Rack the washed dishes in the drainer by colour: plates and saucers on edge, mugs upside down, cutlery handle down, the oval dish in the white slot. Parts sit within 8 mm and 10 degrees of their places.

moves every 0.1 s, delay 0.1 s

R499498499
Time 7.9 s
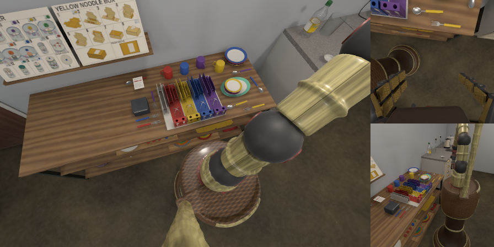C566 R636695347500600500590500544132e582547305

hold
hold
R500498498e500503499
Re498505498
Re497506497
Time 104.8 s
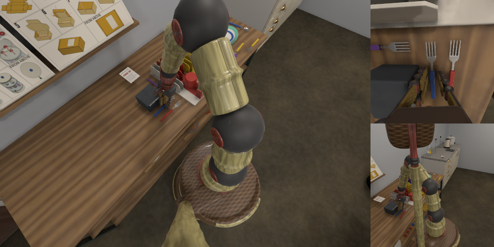C566 R468706373483598492578509438026e508551326

hold
R501499500500500501474
hold
hold
hold
hold
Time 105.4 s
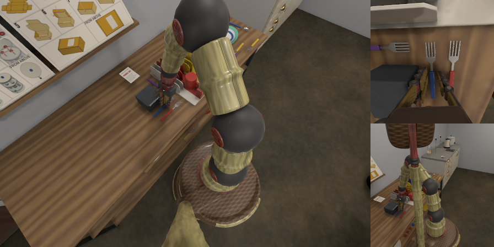C566 R468706373482598492578509438022e508551327

hold
hold
hold
hold
hold
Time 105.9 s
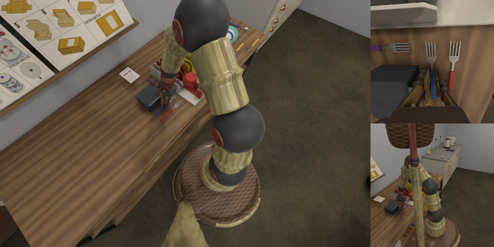C566 R468706373482598492578509438013e509551326

R503491499
R506476499
R512460498501498501500
R520451495503492503500
R527448494505487505500
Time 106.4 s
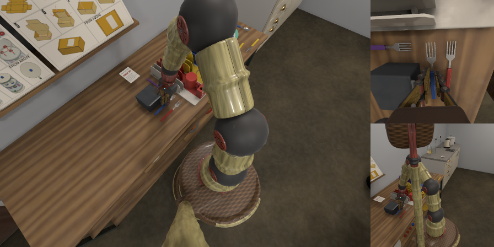C566 R472695373481598493579511439013e515543317

R531449496507485507500
R532451503508484507500
R534455513509484507500
R535459521510485507500
R536463527511485508500
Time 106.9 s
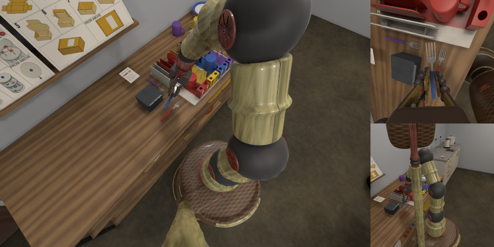C566 R485673374471596499588527462013e527535302

R536466530512486508500
R536468531513487508500
R535469533514488507500
R535470533515488507500
R534471534515488506500
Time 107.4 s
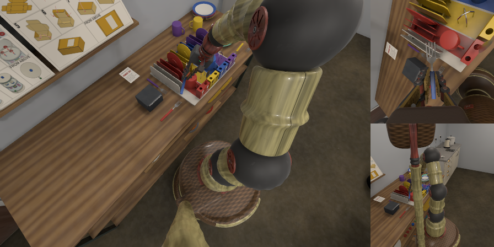C566 R502656389456589510589545491013e536533297

R534472535515489506500
R534473536516490506500
R534474536517490506500
R534474535517491506500
R534475535517491506500
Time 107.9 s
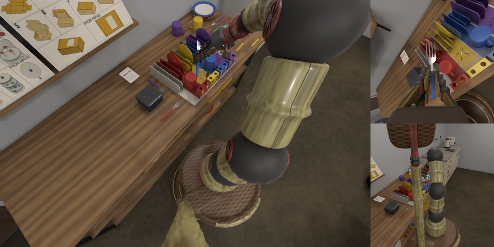C566 R521641409441577524581554525013e544536305

R534476535518492505500
R534478535519493505500
R535480534519493505500
R537484533519493504500
R538491530519494504500
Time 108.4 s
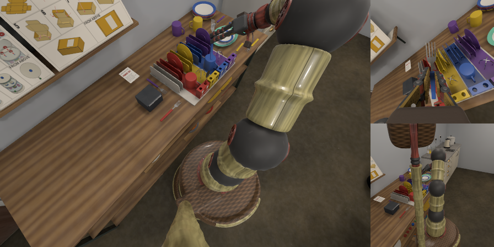C566 R537632426431563536571550549013e553541313

R538501525519495504500
R534514515520496504500
R525527502520496503500
R515536490520497503500
R509539484520497502500
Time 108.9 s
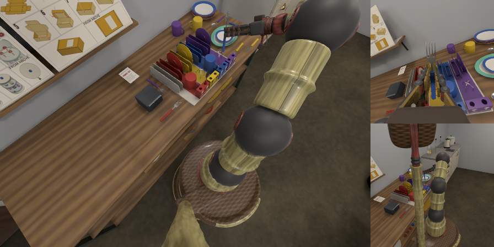C566 R555637436423542547561532572013e567554325

R507539483520498502500
R507538485520498501500
R506537486519498501500
R504535489517499500500
R502528493512500500500
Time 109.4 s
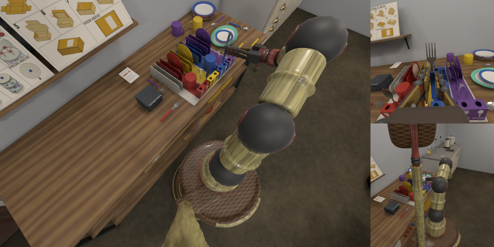C566 R559657429420521556558507581013e576568330

R499515496506500499500
Re505502508
hold
hold
hold
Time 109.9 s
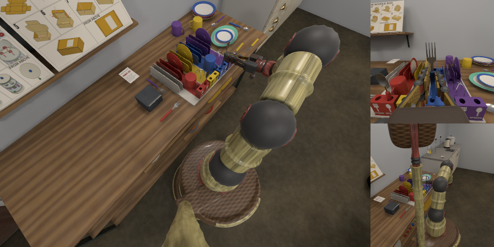C566 R559663428420517557558500581013e578571332

hold
hold
R499498498
R498498498
hold
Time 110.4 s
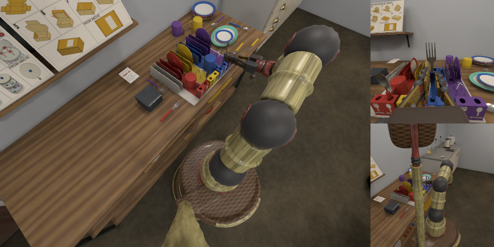C566 R559663428420518557558500581013e578571332

hold
hold
R498501499500497501500e501510504
R496504499500495501500
R496506499500496501500
R498502500
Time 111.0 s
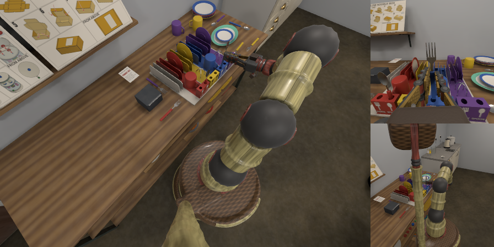C566 R558663428418517554555501583013e578572333

R499505498
R499508498
R499517498
R499526499
R499531499
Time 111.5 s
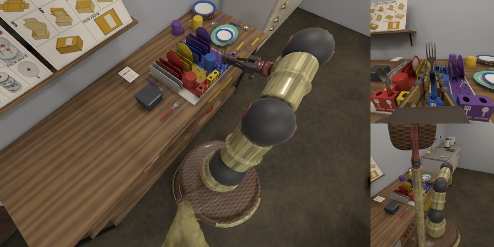C566 R558669428417517553554501584013e580578336

R500530499
R500523499
R499515498
R499506499
hold
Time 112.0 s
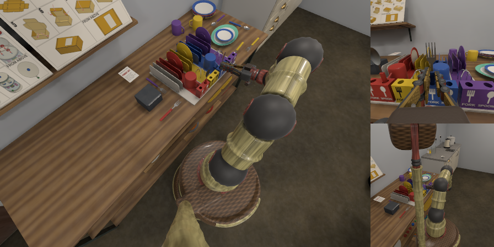C566 R558682428417516553554501584013e582585339

hold
hold
R500499498500500500513
hold
hold
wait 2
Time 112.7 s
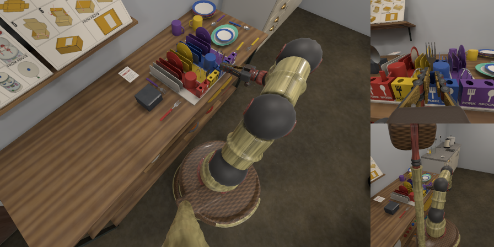C566 R558683428417516553554501584019e582586340

hold
hold
hold
R505496496
R515494489
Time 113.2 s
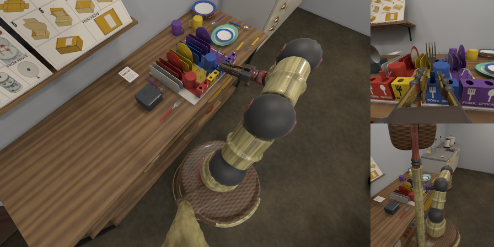C566 R558682428417517553554501584026e583585339

R517485480500499500500
R510472473499498500500
R497460470496496499500
R487454468492493497500
R480453469490492496500
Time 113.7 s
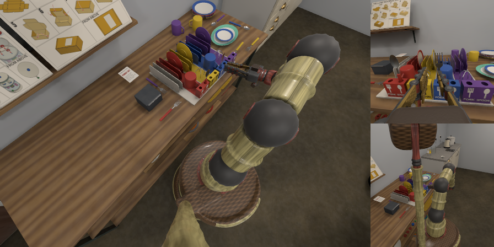C566 R561671417416519550552504586026e583577332

R476454471489491495500
R469459473489492495500
R461464476490492494500
R453471480490493493500
R449477484490493491500
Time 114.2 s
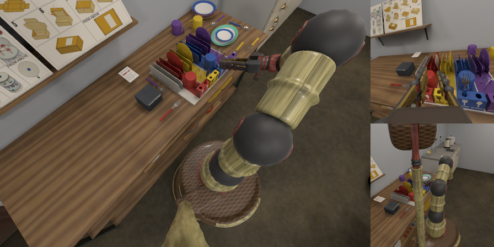C566 R544650403413537533541516590026e565552316

R446483487491494490500
R444489490492496490500
R443493493492497489500
R444496495492498488500
R444500497493498488500
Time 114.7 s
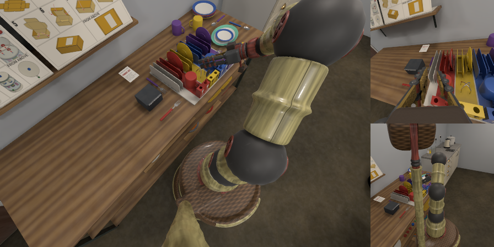C566 R520646399420555521539522589026e551543308

R444505498493499488500
R445511499493500487500
R446516501494501486500
R449521504495502486500
R452526506495503486500
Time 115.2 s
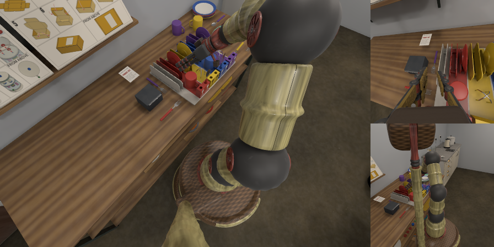C566 R490653400437577513545522586026e536539305

R455532507495503486500
R458535509495503486500
R462539510495504486500
R465542512496504486500
R467543512496504486500
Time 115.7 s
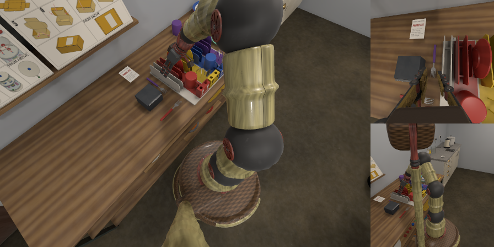C566 R469672404459591508555517582026e522545319

R468543512497505486500
R469543511497505487500
R472542509498504489500
R481533506498503492500
R492516502
